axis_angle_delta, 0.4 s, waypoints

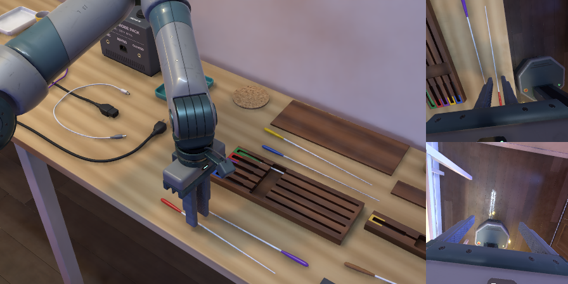R 633 11 242, 0 0 -100, 0 -100 0, 128. L 342 483 32, 0 0 -100, -4 -100 0, 24. Camera 788 -46 859, -45 59 -67, 80 60 -1

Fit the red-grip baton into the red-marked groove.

right position: 0.0 0.0 0.0; rotation: 0.69 -0.71 0.11 0.1
left position: 0.0 0.1 -1.7; rotation: -0.56 0.77 -0.30 0.1
